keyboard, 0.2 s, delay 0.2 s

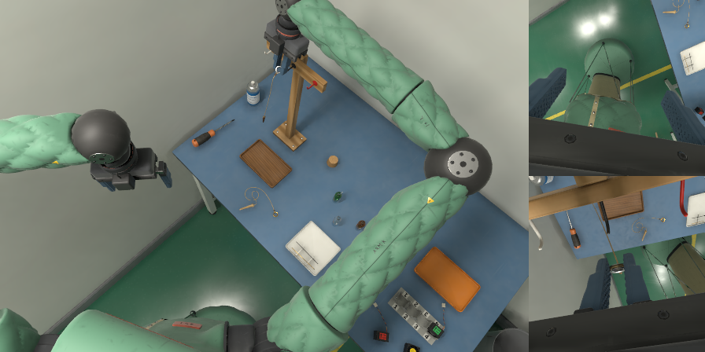R 53 822 668, -11 99 -10, 69 0 -72, 17. L -259 741 290, 0 100 0, 100 0 7, 110. Camera 1338, 1 92 38, 100 -1 0

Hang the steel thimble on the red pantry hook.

R> d25 f2 s14 x17
